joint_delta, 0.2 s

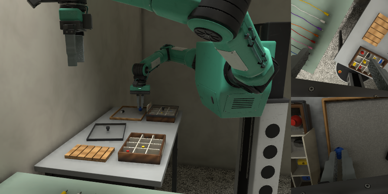R joints 107 75 -118 133 -95 78 -22, 404 -338 59, 1 0 -100, 98 -18 1, 9. L joints 124 46 -103 79 111 -106 34, 622 342 374, 0 0 -100, 0 -100 0, 110. Torso joints 556. Camera 508 1000 419, -10 -97 -22, -99 10 -1

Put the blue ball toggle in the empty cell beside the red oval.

R520491525507536527511491 L500500500499500500499500
